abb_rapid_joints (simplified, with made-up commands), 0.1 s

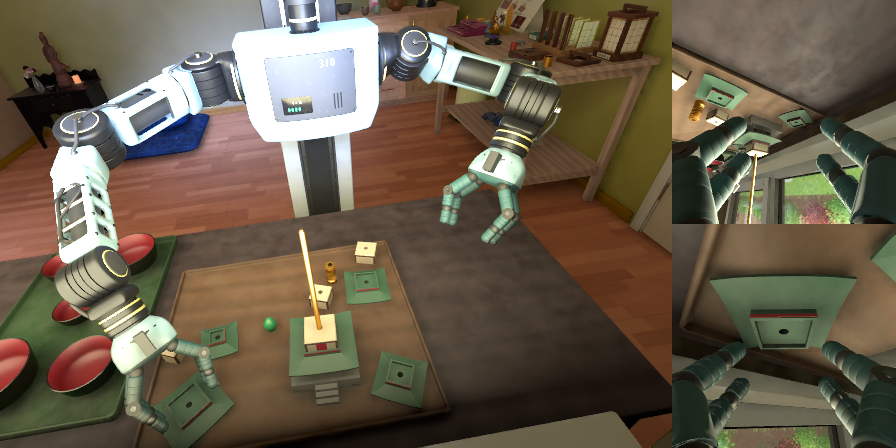R joints 81 51 -99 70 109 -39 -121, 653 -276 57, 48 39 -79, -63 78 0, 64, tips 18 -40 131, 19 40 131, -19 40 131, -19 -40 131. L joints 40 68 -34 115 90 -68 -110, 500 219 169, 35 -50 -79, 82 57 0, 62, tips 18 39 131, 19 -40 131, -19 -39 131, -19 38 131. Torso joints 593. Base. Camera 943 -47 567, -78 6 -62, 14 99 -8
T_ROB_R: MoveAbsJ [81.3,51.3,-98.7,70.4,109.2,-38.6,-121.0], v10, fine, tool0;
T_ROB_R: g_MoveTo 64.5;
T_ROB_R: Set_thumb [18.2,-40.2,131.3];
T_ROB_R: Set_index [18.6,40.4,131.0];
T_ROB_R: Set_middle [-18.6,40.2,130.8];
T_ROB_R: Set_ring [-18.6,-40.4,131.0];
T_ROB_L: MoveAbsJ [39.9,67.7,-33.8,114.6,89.6,-68.2,-109.7], v10, fine, tool0;
T_ROB_L: g_MoveTo 62.4;
T_ROB_L: Set_thumb [18.3,38.9,131.3];
T_ROB_L: Set_index [18.6,-39.8,131.5];
T_ROB_L: Set_middle [-18.6,-38.6,131.1];
T_ROB_L: Set_ring [-18.6,38.5,130.8];
Set_torso [592.9];
Set_base [0.0,0.0,0.0];

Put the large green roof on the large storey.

T_ROB_R: MoveAbsJ [79.2,50.0,-98.2,68.5,109.5,-37.2,-122.3], v100, fine, tool0;
T_ROB_R: g_MoveTo 64.8;
T_ROB_R: Set_thumb [18.2,-40.4,131.3];
T_ROB_R: Set_index [18.6,40.9,131.4];
T_ROB_R: Set_middle [-18.6,40.8,130.8];
T_ROB_R: Set_ring [-18.6,-40.0,131.0];
T_ROB_L: MoveAbsJ [39.8,67.8,-33.7,114.6,89.7,-68.1,-109.7], v10, fine, tool0;
T_ROB_L: g_MoveTo 62.2;
T_ROB_L: Set_index [18.6,-39.4,131.4];
T_ROB_L: Set_middle [-18.6,-39.3,131.0];
T_ROB_L: Set_ring [-18.6,38.8,130.9];
Set_base [-0.1,-0.1,0.0];
